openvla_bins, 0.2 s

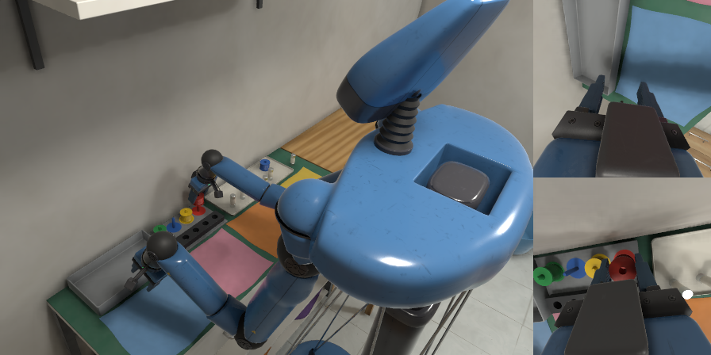R -265 71 1594, -36 58 73, 61 -44 65, 44. L -353 288 1207, -42 53 74, 67 73 -14, 60. Base. Camera 1113, 7 -80 -60

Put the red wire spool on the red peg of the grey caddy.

128 132 131 128 128 128 104 128 128 128 128 128 128 163 128 128 128
